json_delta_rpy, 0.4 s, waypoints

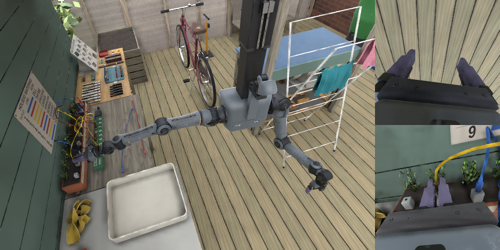R 151 -1145 939, 11 -99 -10, -99 -11 1, 11. L 494 391 442, 0 0 -100, 0 100 0, 94. Base. Camera 1013 -527 1976, -67 7 -74, 20 98 -9

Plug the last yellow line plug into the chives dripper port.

{"right": {"position": {"x": -1.2, "y": 4.3, "z": -22.0}, "rotation": {"roll": 0.8, "pitch": -0.2, "yaw": 0.2}, "grip": 0.00}, "left": {"position": {"x": -0.3, "y": 1.4, "z": 0.5}}, "base": {"forward": -0.6, "left": 0.0, "turn_left": 0.0}}
